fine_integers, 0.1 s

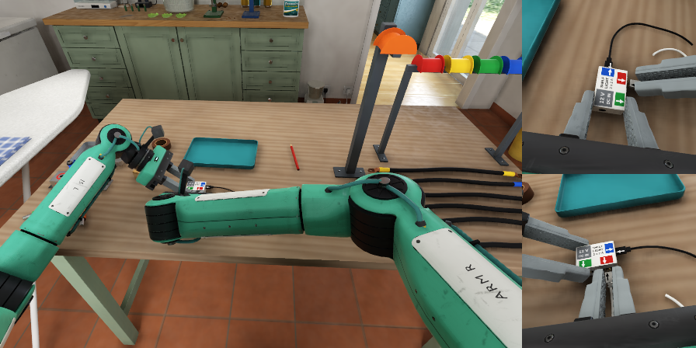R 614 274 24, 83 11 -55, 14 -99 1, 9. L 648 316 20, 11 -74 -67, -99 -15 0, 35. Camera 139 19 539, 75 14 -65, 18 -98 0
61435,27398,2423,-27076,-1908,-14621,890,64839,31575,1967,18672,-16071,8363,3458

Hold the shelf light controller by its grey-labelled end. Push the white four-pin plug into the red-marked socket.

62133,27505,2390,-27030,-1869,-14705,0,64641,31507,1940,18558,-16123,8265,2448
